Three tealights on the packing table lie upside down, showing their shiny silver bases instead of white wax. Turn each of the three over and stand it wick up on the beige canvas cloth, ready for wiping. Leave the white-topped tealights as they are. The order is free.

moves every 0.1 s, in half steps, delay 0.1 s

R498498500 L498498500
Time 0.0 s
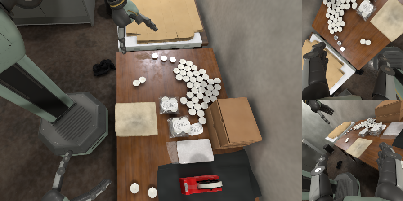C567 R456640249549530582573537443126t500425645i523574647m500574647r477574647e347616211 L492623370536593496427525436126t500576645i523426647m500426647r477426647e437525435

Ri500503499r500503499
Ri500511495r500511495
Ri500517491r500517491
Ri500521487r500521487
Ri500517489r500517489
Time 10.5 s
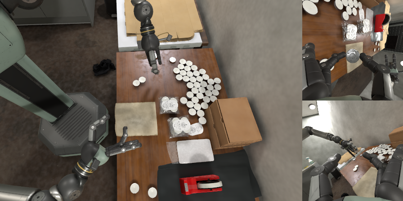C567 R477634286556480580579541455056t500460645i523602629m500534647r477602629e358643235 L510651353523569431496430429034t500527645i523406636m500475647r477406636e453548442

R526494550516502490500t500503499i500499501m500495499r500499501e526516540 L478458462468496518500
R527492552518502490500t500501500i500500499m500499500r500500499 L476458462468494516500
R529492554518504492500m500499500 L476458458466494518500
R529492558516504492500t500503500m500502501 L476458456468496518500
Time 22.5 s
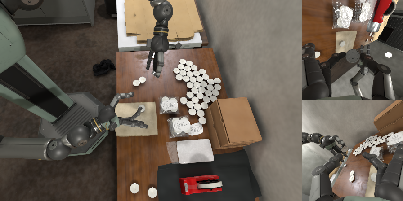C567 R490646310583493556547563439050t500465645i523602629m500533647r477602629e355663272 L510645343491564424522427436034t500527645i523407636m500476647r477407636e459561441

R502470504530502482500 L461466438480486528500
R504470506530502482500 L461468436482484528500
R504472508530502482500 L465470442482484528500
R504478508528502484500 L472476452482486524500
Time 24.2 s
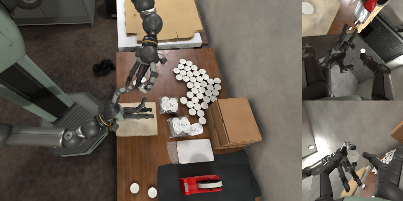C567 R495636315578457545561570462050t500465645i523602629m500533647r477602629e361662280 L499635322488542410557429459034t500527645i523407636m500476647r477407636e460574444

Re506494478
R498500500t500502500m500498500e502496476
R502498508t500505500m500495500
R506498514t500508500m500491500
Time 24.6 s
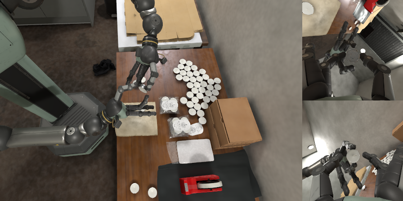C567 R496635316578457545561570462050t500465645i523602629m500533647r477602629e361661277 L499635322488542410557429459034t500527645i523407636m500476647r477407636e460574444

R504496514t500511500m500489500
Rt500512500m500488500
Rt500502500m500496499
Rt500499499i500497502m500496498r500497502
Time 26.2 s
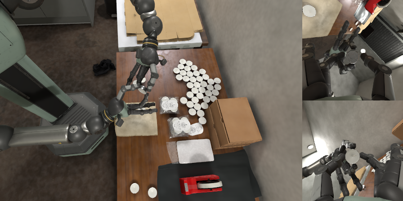C567 R497638318578457545561570462034t500473644i523594636m500525646r477594636e362661277 L500638323488542410557429459042t500531645i523406636m500471647r477406636e460575444

R486510474480500514500 L515504552522492496500i500495495r500495496
R490514472474502516500 L513510560530490494500i500497497r500497497
R494520478470500518500 L507518562534488492500i500497497e484422488
R496522482468500520500 L503522562536488492500i500498498r500497497
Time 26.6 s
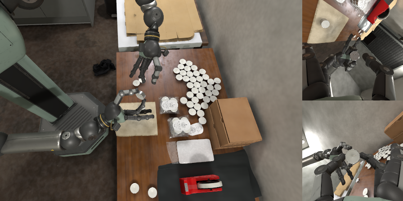C567 R495642313582473550553569450034t500473644i523594636m500525646r477594636e358661268 L503641336495558419557435450051t500535645i523401633m500467647r477400632e456557443

R498524484466500522500 L503524562536488492500r500497498
R498524486468500520500 L503524562536488492500
R500524486468500520500 L503524560536488492500r500497497
R500526484466500522500 L503524560536488492500i500497498
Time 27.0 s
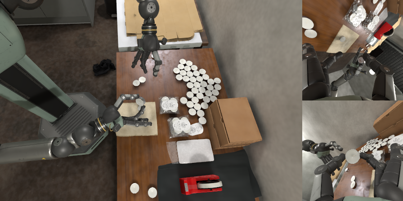C567 R495648309584499554542562434034t500473644i523594636m500525646r477594636e359657259 L505647350507578437559446439051t500535645i523402634m500467647r477399631e453545439

R500524486468500520500 L501524560536488492500
R498524486468500520500 L501524560536488492500i500496496
R498524486468500522500 L503526558536486492500i500496497
R500524486468500522500 L503526558536486492500
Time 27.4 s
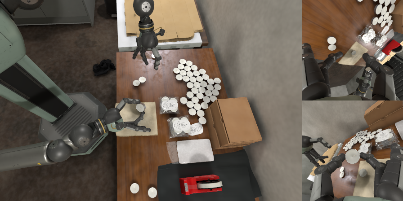C567 R495654307583522551534552422034t500473644i523594636m500525646r477594636e362653254 L506652362515589458561458433051t500535645i523400632m500467647r477398629e453539435

R502524486466500520500e536476496 L503526558536488492500
R500524488466500520500e538482510 L503526558536488492500
R500526490468500520500e538486520 L503528560536488492500
R500530488468500522500e540484522 L503534558536488492500
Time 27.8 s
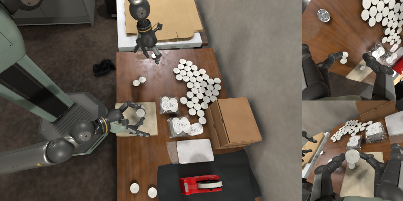C567 R495661303577549541526534410034t500473644i523594636m500525646r477594636e371648253 L508660377525596488566474429051t500535645i523398629m500467647r477398629e458534425

R502536488468500522500e540484528 L505538558536488492500
R502542488468500520500e540482524 L505546558536488492500
R500546490468500520500e536484524 L503548556534488492500
R500544490466500520500e538484532 L503548552534486492500
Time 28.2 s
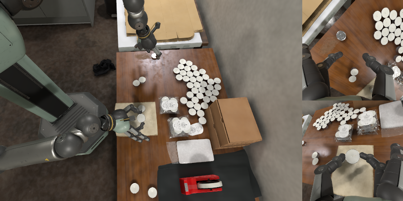C567 R496669301569566529523519404034t500473644i523594636m500525646r477594636e377646257 L509668388529595512570487430051t500535645i523398629m500467647r477398629e466536416

R500538494470502520500 L502542542532488492500
R500528496478502516500 L500532528526492494500e543548446
R498516496484500510500 L498520516518494496500e528540472
R496508498 Le514522486
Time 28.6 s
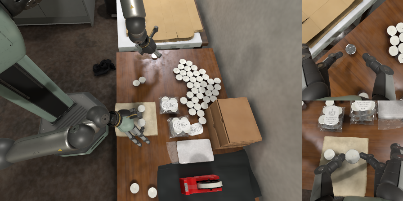C567 R497679299558581512521500402034t500473644i523594636m500525646r477594636e384642262 L510678399532587537576500435051t500535645i523398629m500467647r477398629e478547401

L496500502
R498498500
hold
hold
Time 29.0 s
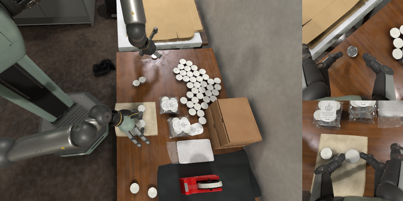C567 R496679298557582511521498402034t500473644i523594636m500525646r477594636e385641262 L510678399533586539577500436051t500535645i523398629m500467647r477398629e478548401

hold
hold
hold
R496500500 L498502502
R498504500 L500508504
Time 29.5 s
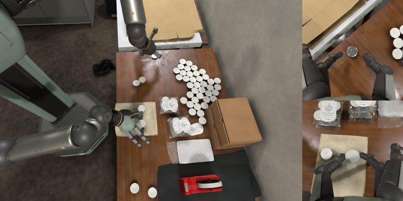C567 R496679299557582511521498402034t500473644i523594636m500525646r477594636e385641262 L510679400533586539577501436051t500535645i523398629m500467647r477398629e478548401

R502514500 L502522508
R504520500 L506534512t500498500m500502500
R504524500 L504540510t500495500m500505500
R502524502t500502500m500498500 L502536506t500491500m500509500
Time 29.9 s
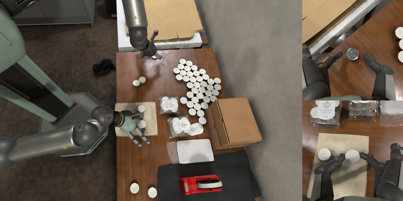C567 R498684299557582511521498402034t500473644i523594636m500525646r477594636e385641262 L511686402532586540577501436048t500534645i523398629m500468647r477398629e481554400

R500516502t500501500m500499500 L498522502t500489500m500511500
R498506500t500499500m500501500 L498506500t500488500m500512500
R498500498 Lt500497500i500501501m500504499r500501501
Rt500499500m500501500 Li500504503m500504498r500504504
